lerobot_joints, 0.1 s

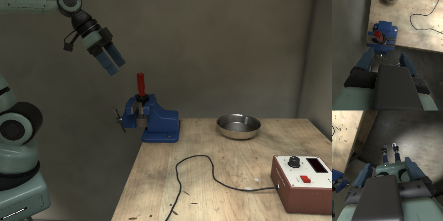R joints -56 20 -13 66 -16 103 40, 297 5 304, 0 0 -100, 0 -100 0, 94. L joints 61 -47 -15 118 5 57 -37, 13 474 258, 30 42 -86, 70 -71 -10, 76. Torso joints 292. Camera 736 109 415, -74 57 -37, 62 78 -4
{"right_j1.pos": -56.1, "right_j2.pos": 19.7, "right_j3.pos": -13.1, "right_j4.pos": 65.8, "right_j5.pos": -15.9, "right_j6.pos": 102.6, "right_j7.pos": 39.5, "right_grip.pos": 100, "left_j1.pos": 61.3, "left_j2.pos": -46.5, "left_j3.pos": -14.7, "left_j4.pos": 118.2, "left_j5.pos": 4.5, "left_j6.pos": 57.2, "left_j7.pos": -37.5, "left_grip.pos": 81, "t1.pos": 291.7}

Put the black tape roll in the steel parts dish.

{"right_j1.pos": -56.1, "right_j2.pos": 19.7, "right_j3.pos": -13.1, "right_j4.pos": 65.8, "right_j5.pos": -15.9, "right_j6.pos": 102.5, "right_j7.pos": 39.5, "right_grip.pos": 100, "left_j1.pos": 61.0, "left_j2.pos": -49.0, "left_j3.pos": -15.7, "left_j4.pos": 124.8, "left_j5.pos": 3.7, "left_j6.pos": 47.1, "left_j7.pos": -30.1, "left_grip.pos": 77, "t1.pos": 291.8}
